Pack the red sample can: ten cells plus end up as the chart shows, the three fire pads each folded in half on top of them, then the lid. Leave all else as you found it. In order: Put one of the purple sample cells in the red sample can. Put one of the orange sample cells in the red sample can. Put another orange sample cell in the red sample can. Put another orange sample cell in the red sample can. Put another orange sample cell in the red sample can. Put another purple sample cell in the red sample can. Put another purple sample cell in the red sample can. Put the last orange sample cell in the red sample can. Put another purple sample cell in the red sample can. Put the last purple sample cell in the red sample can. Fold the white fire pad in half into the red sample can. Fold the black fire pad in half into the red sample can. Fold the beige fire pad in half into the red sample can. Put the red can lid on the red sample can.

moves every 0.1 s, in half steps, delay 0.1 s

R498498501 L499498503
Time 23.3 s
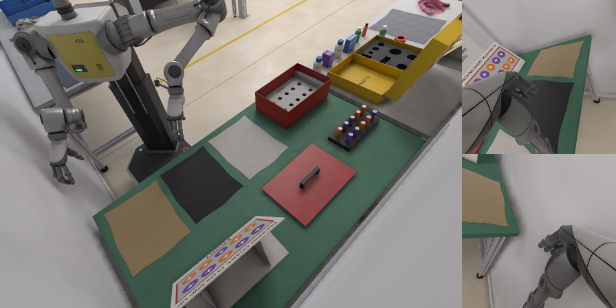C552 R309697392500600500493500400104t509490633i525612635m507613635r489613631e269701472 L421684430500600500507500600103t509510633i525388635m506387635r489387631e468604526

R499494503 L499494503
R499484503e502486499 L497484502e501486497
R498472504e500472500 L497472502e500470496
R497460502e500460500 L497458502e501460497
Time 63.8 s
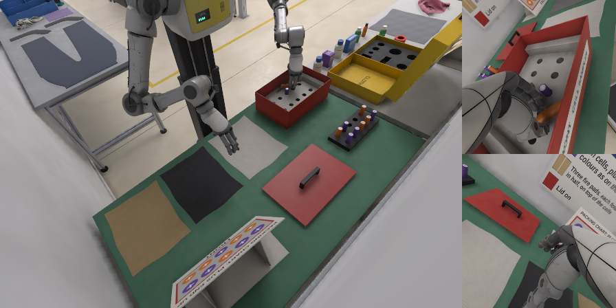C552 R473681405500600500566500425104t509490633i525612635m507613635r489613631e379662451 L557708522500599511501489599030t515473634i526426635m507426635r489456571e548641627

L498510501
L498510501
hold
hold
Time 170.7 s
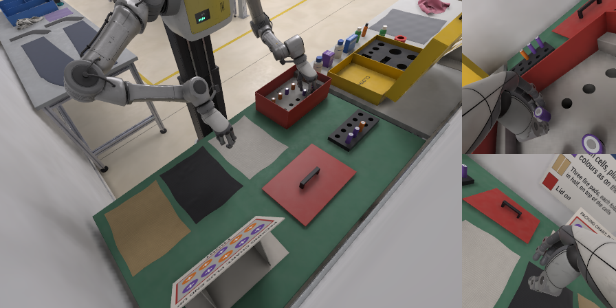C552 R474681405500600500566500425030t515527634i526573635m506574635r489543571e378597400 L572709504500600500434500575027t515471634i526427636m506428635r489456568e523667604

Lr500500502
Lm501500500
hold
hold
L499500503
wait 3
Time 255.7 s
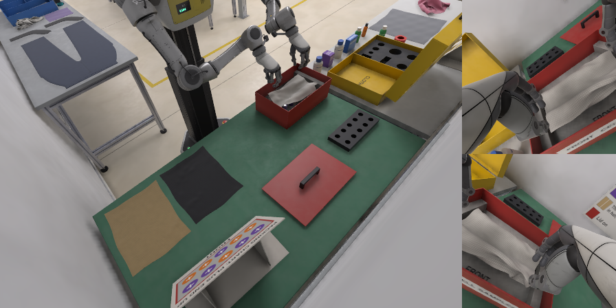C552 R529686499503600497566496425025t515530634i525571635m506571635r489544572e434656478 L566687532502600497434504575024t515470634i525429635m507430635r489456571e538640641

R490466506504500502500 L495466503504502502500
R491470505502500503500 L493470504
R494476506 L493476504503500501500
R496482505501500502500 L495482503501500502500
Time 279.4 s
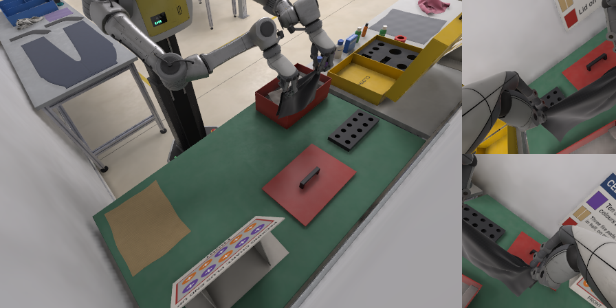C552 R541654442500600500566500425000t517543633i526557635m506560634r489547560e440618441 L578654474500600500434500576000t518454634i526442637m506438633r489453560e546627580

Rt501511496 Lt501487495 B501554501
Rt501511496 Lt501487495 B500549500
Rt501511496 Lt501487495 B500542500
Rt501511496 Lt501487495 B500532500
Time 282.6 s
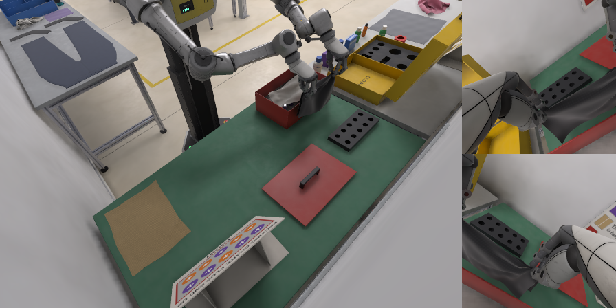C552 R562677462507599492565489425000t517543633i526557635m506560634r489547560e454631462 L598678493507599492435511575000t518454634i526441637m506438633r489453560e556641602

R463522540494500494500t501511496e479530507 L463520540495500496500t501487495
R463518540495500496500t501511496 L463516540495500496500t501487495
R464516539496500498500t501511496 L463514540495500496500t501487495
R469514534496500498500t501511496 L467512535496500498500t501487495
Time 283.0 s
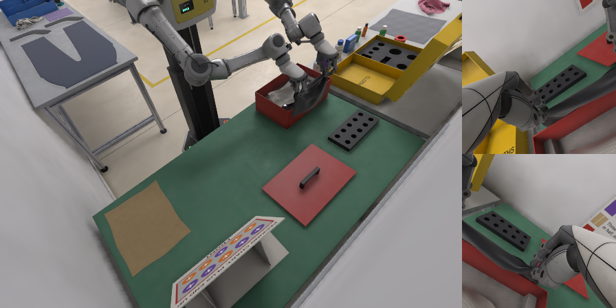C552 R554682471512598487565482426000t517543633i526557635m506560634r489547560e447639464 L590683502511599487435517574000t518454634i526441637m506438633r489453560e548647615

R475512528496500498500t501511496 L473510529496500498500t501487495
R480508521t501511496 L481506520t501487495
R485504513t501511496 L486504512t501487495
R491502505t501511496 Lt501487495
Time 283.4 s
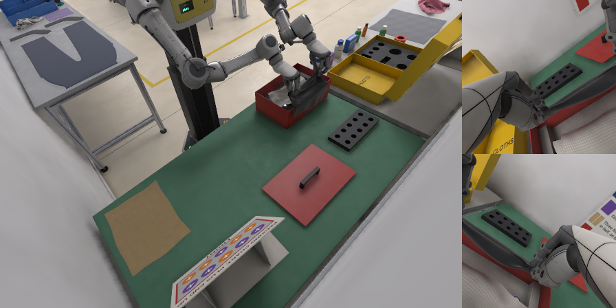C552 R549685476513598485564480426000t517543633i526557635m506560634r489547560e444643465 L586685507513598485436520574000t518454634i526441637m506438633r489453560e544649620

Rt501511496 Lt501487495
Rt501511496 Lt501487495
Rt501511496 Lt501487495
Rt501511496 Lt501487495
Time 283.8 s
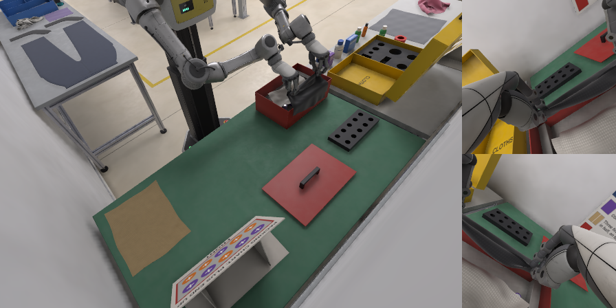C552 R549685476513598485564480426000t517543633i526557635m506560634r489547560e444643465 L586685508512598485436520574000t518454634i526441637m506438633r489453560e544649621

Rt501511496 Lt501487495
Rt501511496 Lt501487495
R498498501t501511496 Lt501487495
Rt501511496 Lt501487495
Rt501511496 Lt501487495
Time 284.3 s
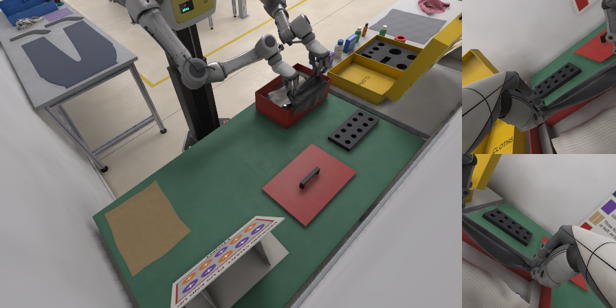C552 R549685476513598485564480426000t517543633i526557635m506560634r489547560e444643466 L586685508512598485436520574000t518454634i526441637m506438633r489453560e544649621

Rt501511496 Lt501487495
Rt501511496 Lt501487495
R495498503t501511496 L493498504t501487495
R492500507t501511496 L491500508t501487495
R486502512t501511496 L486502512t501487495
R482504517t501511496e497504502 L480504518t501487495
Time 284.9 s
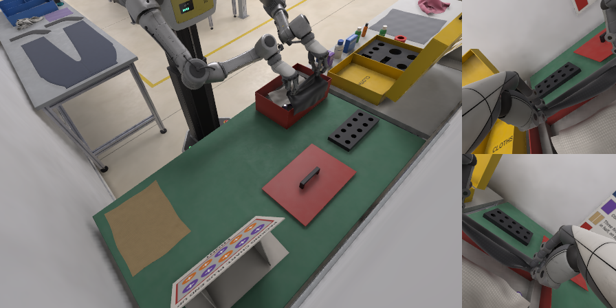C552 R548685477513598485564480426000t517543633i526557635m506560634r489547560e444643466 L585686509513598485436520574000t518454634i526441637m506438633r489453560e543649621

R478506522501500502500t501511496e497504502 L477506525503500501500t501487495
R476508523t501511496 L475508525504500502500t501487495
R477510525504500502500t501511496 L475510525t501487495
R476512523t501511496 L475512525502500503500t501487495e491498521
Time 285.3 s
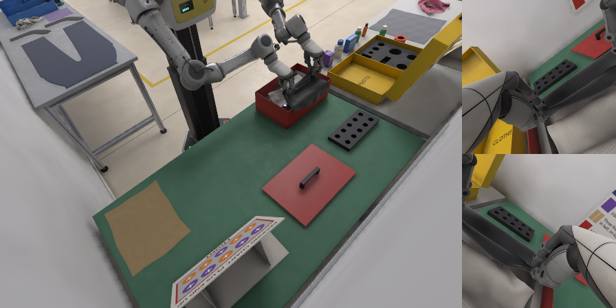C552 R544687482512598486565481426000t517543633i526557635m506560634r489547560e442645466 L580688514512598486436518574000t518454634i526441637m506438633r489453560e541649626

R476514523504500502500t501511496 L475514525504500502500t501487495e493496520
R477514525502500503500t501511496 L475514525504500502500t501487495e490498519
R477514525502500503500t501511496 L477514525t501487495e488500519
R476514523504500502500t501511496 L477514525504500502500t501487495
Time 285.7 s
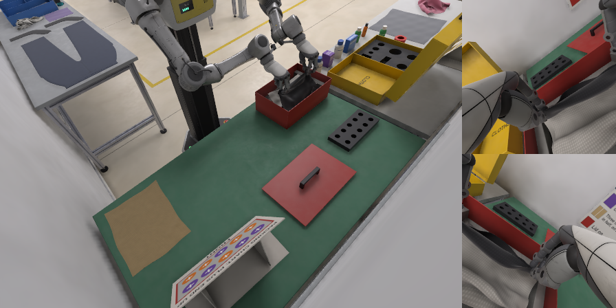C552 R539691488510599488565485426000t517543633i526557635m506560634r489547560e440648469 L575691520510599488435515575000t518454634i526441637m506438633r489453560e537649632

R478516522t501511496 L476516523t501487495
R478516522501500502500t501511496 L476518523t501487495
R480516521501500502500t501511496 L478518522501500502500t501487495
R481516520503500501500t501511496 L480516521502500503500t501487495
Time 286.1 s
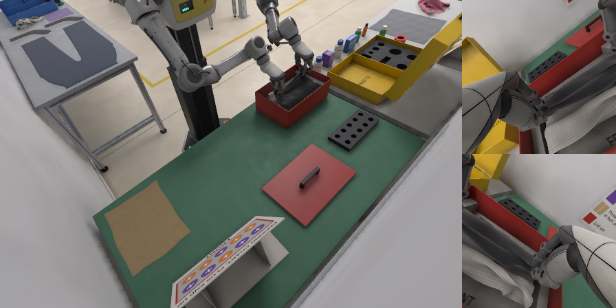C552 R535695492509599490565486425000t517543633i526557635m506560634r489547560e437651471 L571695525508599490435513575000t518454634i526441637m506438633r489453560e533650636

R486514515t501511496 L484512516t501487495
R487510510501500502500t501511496e501502502 L488510511t501487495
R491504505t501511496 L492504507502500499500t501487495
Rt501511496 Lt501487495
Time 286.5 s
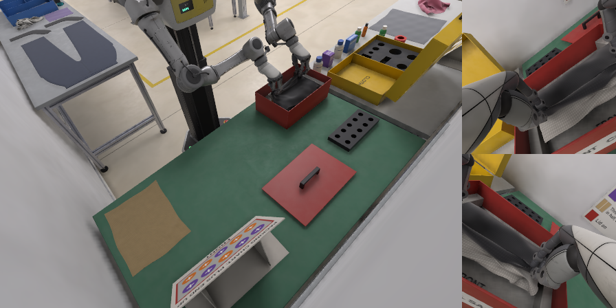C552 R533697495508599491565488425000t517543633i526557635m506560634r489547560e436653472 L568698528507599490435512575000t518454634i526441637m506438633r489453560e531650638

Rt501511496 Lt501487495
Rt501511496 Lt501487495
Rt501511496 Lt501487495
Rt501511496 Lt501487495
Rt501511496 Lt501487495
R497500502t501511496 L495500503t501487495
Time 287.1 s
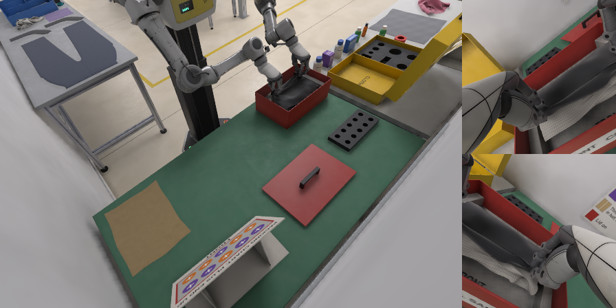C552 R533697495508599491565488425000t517543633i526557635m506560634r489547560e436653472 L568698528508599491435512575000t518454634i526441637m506438633r489453560e531650638

R493500504501500502500t501511496 L494502506501500502500t501487495
R491502505t501511496 L493502508t501487495
R493502504503500501500t501511496 L493502508503500501500t501487495
R494500501t501511496 L494502506t501487495
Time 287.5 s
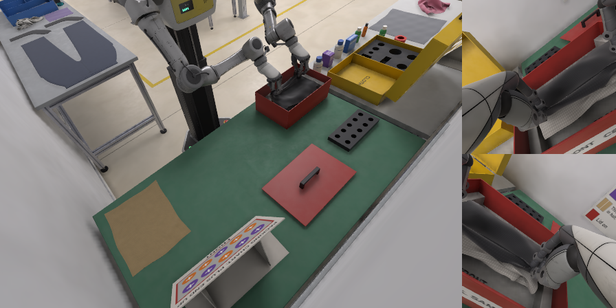C552 R532698496507599491565489425000t517543633i526557635m506560634r489547560e436653472 L568699529507599491435511575000t518454634i526441637m506438633r489453560e531650639

Rt501511496 Lt501487495
R496498500t501511496 Lt501487495
Rt500509497 Lt501487495
Rt500509497 Lt501487495
Rt500509497i498493497 Lt501487495m500501500
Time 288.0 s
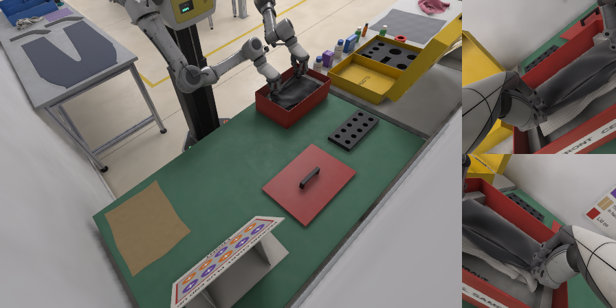C552 R532698496507599492565490425000t518544633i526557635m506559633r489547560e435653472 L567699529507599492435510575000t518454634i526441637m506438633r489453560e531650639

Rt500506498i499496498m500499500r500499501 Lt501491497i498509497m500499501r500501502
Rt499497500i500505500m500505501r500498505 Lt499503499i499499498m500495501r500502505
Rt498488501i500513500m501511501r500497509 Lt498513500i499489500m500491502r500503510
Rt497485501i500514500m501511501r500499507 Lt497516501i499487499m500491502
Rr500499506 Lt498514501i500488499m500495501r500501506
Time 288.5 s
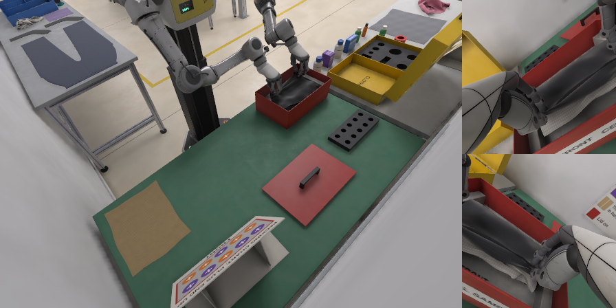C552 R532698496507599492565490425017t516535634i525567635m507569635r489544568e435653472 L567699529507599492435510575016t516464634i526433636m506430635r489456569e531650639

Rt499495501m500503501 Lt499506500i500495499
hold
hold
hold
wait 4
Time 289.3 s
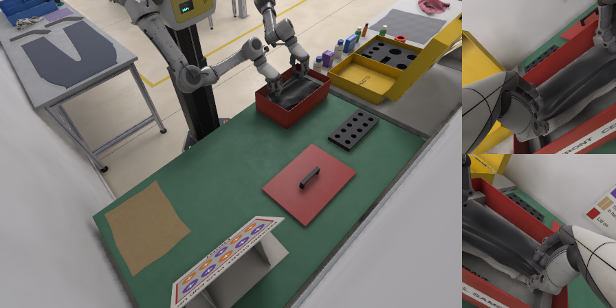C552 R532698496507599492565490425026t515530635i525572635m507572636r489544571e435653472 L567699529507599492435510575025t515470634i526428635m507429635r489457571e531650639

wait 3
R497496502 L497494502
R495492503 L497490502
R493484504501500502500 L495484503501500502500
R492476507504500502500 L494476506502500503500
R492468509504500502500 L492468507504500502500
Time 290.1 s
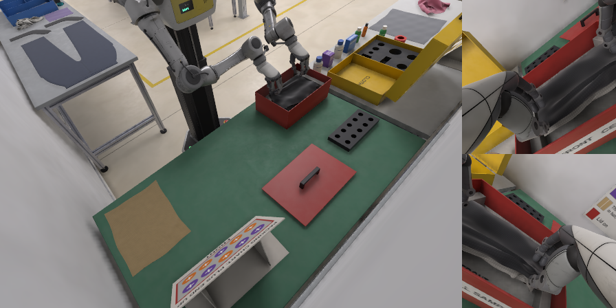C552 R531696497506600493565491425026t515530635i525572635m507572636r489544571e436653472 L567697530506600493435509575025t515470634i526428635m507429635r489457571e532648640

R491464508502500503500 L491464505504500502500
R491464508504500502500e511490496 L493462504505500504500
R491464508505500504500e513490495 L494462506505500504500
R491464508505500504500e512492498 L494462506505500504500
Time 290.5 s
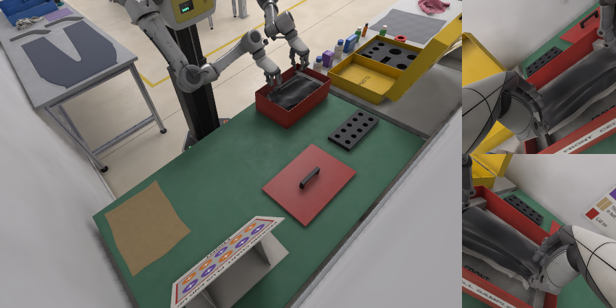C552 R530690498505600496566494425026t515530635i525572635m507572636r489544571e436652471 L566691531504600495435506575025t515470634i526428635m507429635r489457571e535646640

R491464508505500504500 L493464504505500504500
R492464507 L493464504504500502500
R492466507502500503500 L495466503504500502500
R493472504502500503500 L495472503
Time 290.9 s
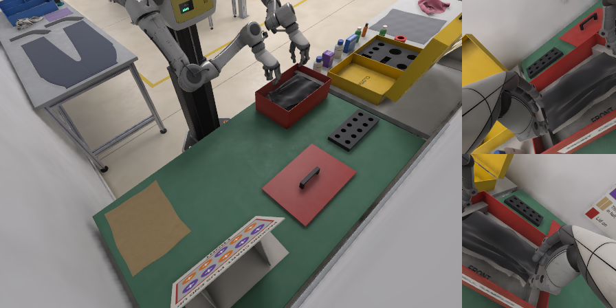C552 R528682500502600499566497425026t515530635i525572635m507572636r489544571e438651471 L565683532501600498434502575025t515470634i526428635m507429635r489457571e540642641

R495480503 L497480502503500501500
L496488500
R498494501
hold
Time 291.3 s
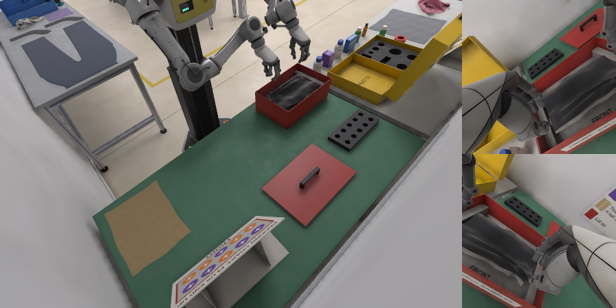C552 R528678501501600500566499425026t515530635i525572635m507572636r489544571e439650471 L565679533500600500434500575025t515470634i526428635m507429635r489457571e542640640

L498498501
hold
B501497496
B505490485
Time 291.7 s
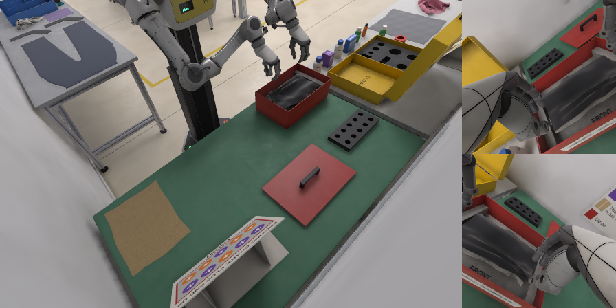C552 R528678501500600499566499425026t515530635i525572635m507572636r489544571e439650471 L565679533500600500434500575025t515470634i526428635m507429635r489457571e542640639

B509480471
R492500491 B513471458
B516462447
R493498495502500499500 B519456438
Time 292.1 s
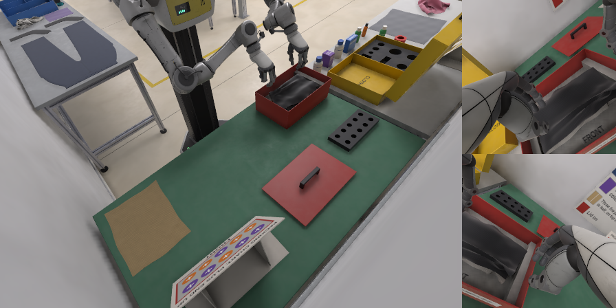C552 R519678486500600499560499420026t515530635i525572635m507572636r489544571e428650462 L558679515500600499440500580025t515470634i526428635m507429635r489457571e544641622

B520451431
L496496505500500500500 B521448426
B522446424
B522446424
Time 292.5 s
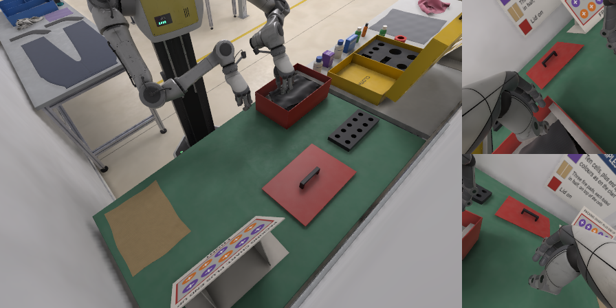C552 R484678444500600500540500408026t515530635i525572635m507572636r489544571e386650441 L529679463500600500460500592025t515470634i526428635m507429635r489457571e539640566

B520449428
B519453434
B517460443
B514468454
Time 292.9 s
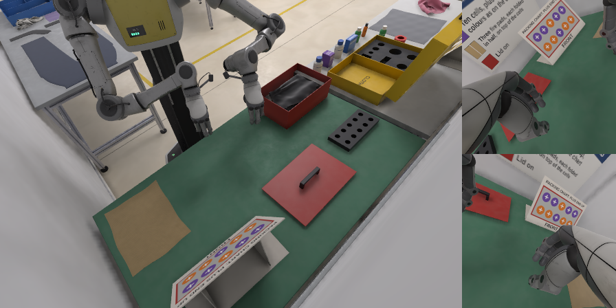C552 R449678417501600500522500403026t515530635i525572635m507572636r489544571e358650433 L497679428500600500478500597025t515470634i526428635m507429635r489457571e529640533

B510477467
B506487481
hold
hold
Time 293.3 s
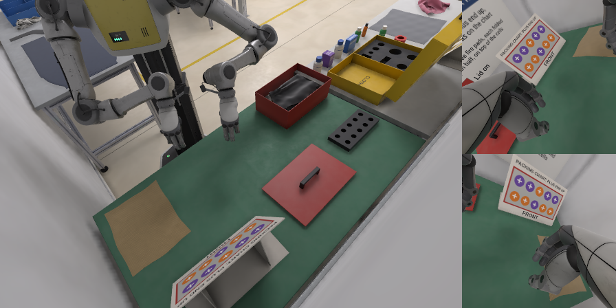C552 R428678405501600500512500401026t515530635i525572635m507572636r489544571e339650431 L476679411500600500488500599025t515470634i526428635m507429635r489457571e519640513

hold
hold
hold
hold
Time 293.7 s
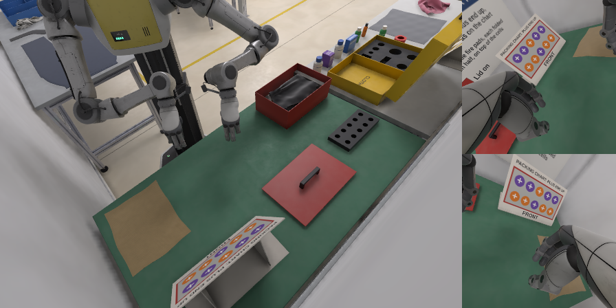C552 R429678405500600499512499401026t515530635i525572635m507572636r489544571e339650430 L478679411500600500488500599025t515470634i526428635m507429635r489457571e519640512

hold
hold
R495500496500498500500 L495500498500498500500t500502500i500499500m500498500
R488502486500496500500t499497500i500504501m500503500 L484502493500496500500t499505500i500495500m500495500
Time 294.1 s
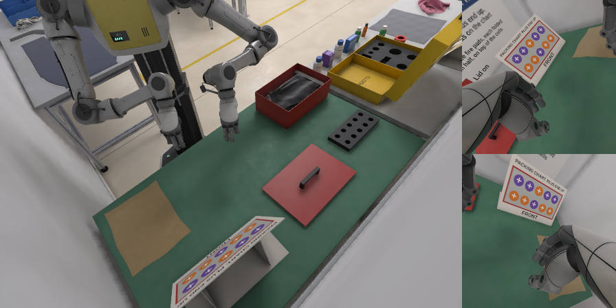C552 R428678405500600500512500401026t515530635i525572635m507572636r489544571e339650430 L477679411500600500488500599025t515470634i526428635m507429635r489457571e519640512

R476504474500494500500t499493500i500507501m500507500 L472502484500494500500t499508500i500492500m500491500
R469506465500492500500t498490500i500510500m500510500 L464504477500492500500t498510500i500490500m500490500
R460508454499488498500t498489500i500510500m500511500 L454508468499488498500t498511500i500489500m500489500
R454510443499486498500t498489500i500511500m500511500 L446512462499486498500t498511500i500489500m500489500
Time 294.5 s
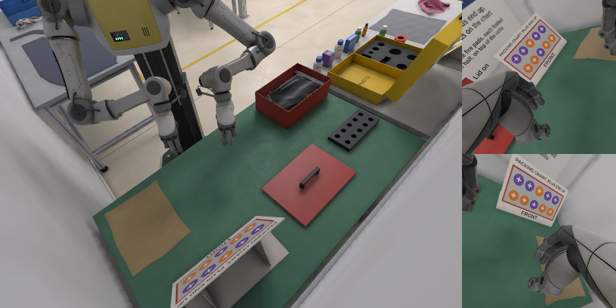C552 R425679400500600500516500401038t514524635i525578636m507578636r489544571e334649428 L473680408499600500484500599041t514478634i526420635m507420635r489457571e515645507

R448514433500484500500t498489499i500511500m500511500e432474474 L438514455500484500500t498511500i500489500m500489500
R442516427500482500500t498489499i500511499m500511499 L431514452500482500500t498511500i500489500m500489500
R440514423500480500500t498489499i500511499m500511499 L427516449500480500500t498511500i500489500m500489500
R440514423499480498500t498490500i500509500m500509500 L426516447499480498500t499508500
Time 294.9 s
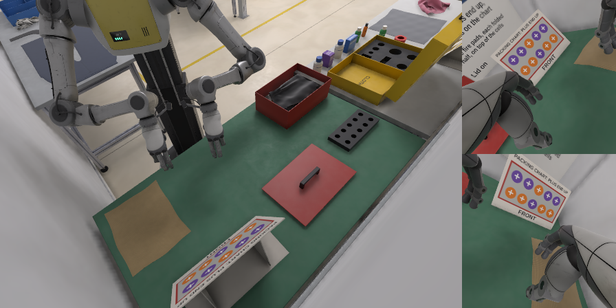C552 R415683386500600500528500404066t512510634i526592636m507592635r489544571e320645424 L460684398499600500472500596069t512492634i526406635m507406635r489457571e502655493

R440514423499480498500t499494500i500506500 L426516447499480498500i500496500e423526424
R440514423499480498500 L425516448499480498500e422518427
R440514423499480498500 L427516449498480501500e420514433
R440516423499480498500 L427516449498480501500e418508436
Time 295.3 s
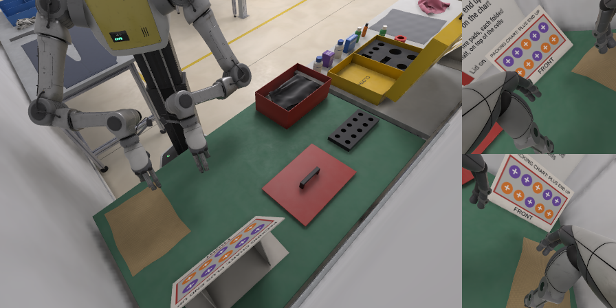C552 R401686367500600500544500410084t510501634i526601635m507601635r489544571e304636419 L443688385500600500456500590084t510500634i526399635m507399635r489457571e481662475

R440516423499482498500 L427516449500482500500
R440516423499484498500 L429518448499484498500
R440522426500484500500 L430526450497486499500
R441526428500486500500 L433532451497486499500
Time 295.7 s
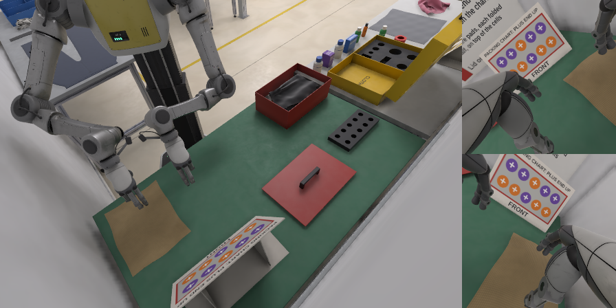C552 R390690352500600500554500416085t510500634i526602635m507601635r489544571e299631417 L429692374500600501446499584084t510500634i526399635m507399635r489457571e467662465

R444536433499490498500e498478485 L437540453498490501500
R445546439499494498500e508484486 L440548456498494501500
R445552444498496501500 L445554460498496501500
R447554447 L449554462
